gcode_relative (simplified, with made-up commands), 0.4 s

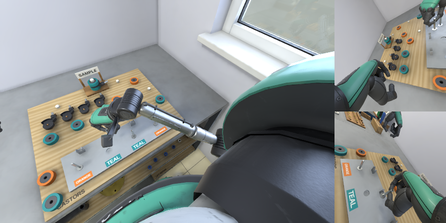R 398 -9 102, 7 6 -100, 75 65 9, 0, tips 18 36 105, 20 54 107, 6 45 63, -10 42 57, -22 41 52. L 518 287 155, -1 -1 -100, -64 77 0, 12, tips 17 -28 107, 17 -66 108, 7 -44 74, -10 -40 66, -22 -39 59. Base. Camera 95 -44 555, 45 -37 -81, -58 -82 5

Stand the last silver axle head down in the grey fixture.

T1 G91 G1 X-26.3 Y27.6 Z-30.2
